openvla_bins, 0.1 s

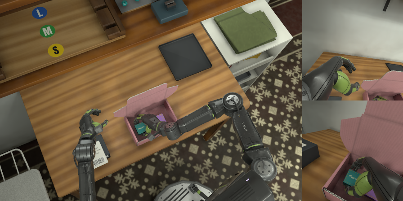R -54 140 1541, -45 45 77, -48 -85 21, 54, tips 15 13 124, 24 83 125, 6 81 125, -10 42 56, -22 42 51. L -213 73 1324, 49 -19 85, 69 69 -24, 36, tips 15 -21 124, 24 -72 125, 6 -73 125, -10 -40 66, -21 -39 59. Base. Camera 1526, 6 -37 -93

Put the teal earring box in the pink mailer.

128 128 128 128 128 128 166 129 129 128 128 126 128 128 128 128 128 127 129 128 127 129 128 128 128 128 128 128 95 128 128 128 128 128 128 128 128 128 128 128 128 128 128 128 128 128 128
